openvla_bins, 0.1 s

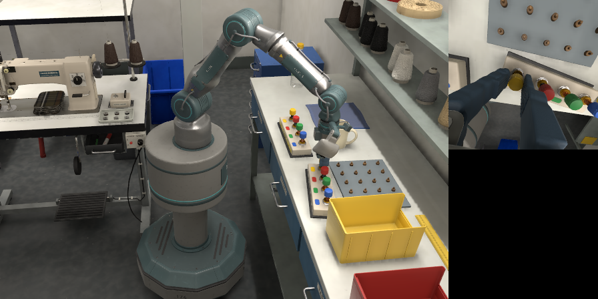R 349 44 1623, 1 83 56, 0 56 -83, 26. Camera 1025, 0 -83 -56

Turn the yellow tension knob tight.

127 128 128 129 140 137 112
